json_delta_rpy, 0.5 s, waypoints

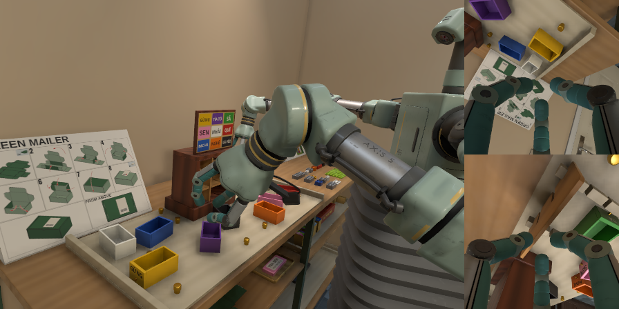R 631 -368 139, 10 24 -97, -93 38 0, 24, tips 0 -20 147, 17 10 147, -17 10 147. L 522 381 240, 55 -31 -77, -45 67 -59, 24, tips 0 20 147, 17 -10 147, -17 -10 147. Base. Camera 388 837 456, 22 -95 -24, -97 -24 9

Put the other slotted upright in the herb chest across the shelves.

{"right": {"position": {"x": 0.1, "y": -0.1, "z": -39.5}, "grip": 0.07, "thumb": {"thumb_x": 0.0, "thumb_y": 8.4, "thumb_z": 0.1}, "index": {"index_x": -6.6, "index_y": -4.1, "index_z": 0.1}, "middle": {"middle_x": 6.6, "middle_y": -4.1, "middle_z": 0.1}}, "left": {"position": {"x": 0.0, "y": -0.3, "z": 0.0}, "grip": 0.16, "thumb": {"thumb_x": 0.0, "thumb_y": -0.1, "thumb_z": -0.7}, "middle": {"middle_x": 0.4, "middle_y": -0.1, "middle_z": 0.0}}}
